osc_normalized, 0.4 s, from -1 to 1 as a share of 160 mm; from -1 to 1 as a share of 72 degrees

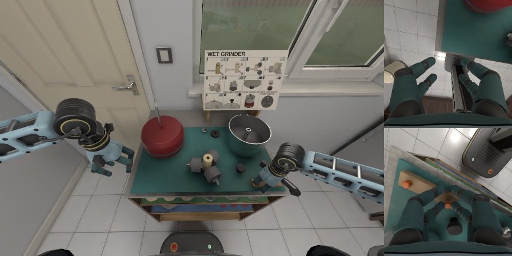R 329 -307 874, -3 -1 -100, -50 87 0, 9, tips 19 -13 131, 19 12 131, -19 13 132, -19 -14 132. L 337 243 1037, 0 0 -100, 18 -98 0, 44, tips 19 30 131, 19 -30 131, -19 -31 131, -19 30 131. Base. Camera 133 -1 1444, 68 -1 -73, -1 -100 0

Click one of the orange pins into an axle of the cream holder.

[-0.012, 0.265, 0.354, 0.000, -0.001, -0.019, 0.85, 0.000, 0.000, 0.000, 0.000, 0.000, 0.000, 0.000, -0.006, -0.003, 0.000, 0.007, 0.001, 0.000, 0.000, 0.000, 0.000, 0.000, 0.000, 0.21, 0.000, 0.000, 0.000, 0.000, 0.000, 0.000, 0.000, 0.000, 0.000, 0.000, 0.000, 0.000, 0.000, 0.000, 0.000]
